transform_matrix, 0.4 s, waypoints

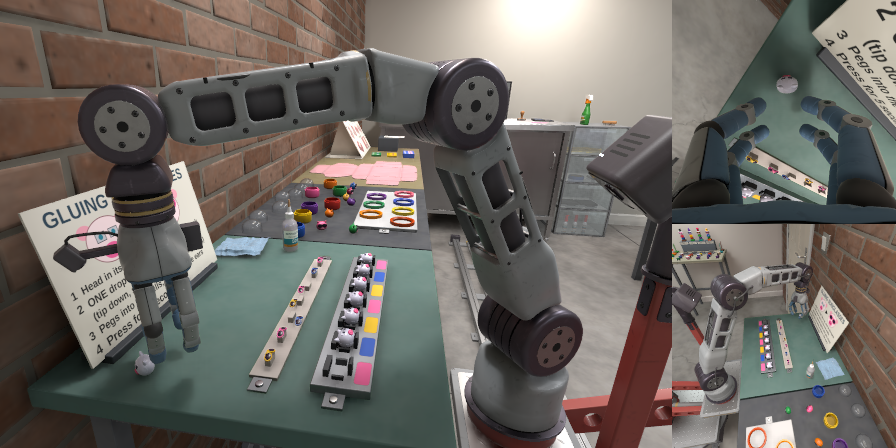R 793 279 46, -3 -2 -100, 66 -75 0, 38, tips 18 -27 146, 18 27 147, -18 27 147, -18 -27 146. Camera 522 652 332, 17 -93 -32, -98 -18 1
matrix: 0.747 0.664 -0.031 0.793 0.664 -0.747 -0.021 0.279 -0.037 -0.005 -0.999 0.046; gripper: 0.038; thumb: 0.018 -0.027 0.146; index: 0.018 0.027 0.147; middle: -0.018 0.027 0.147; ring: -0.018 -0.027 0.146

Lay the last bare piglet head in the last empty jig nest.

matrix: 0.714 0.700 -0.018 0.807 0.700 -0.714 -0.019 0.284 -0.026 0.001 -1.000 0.041
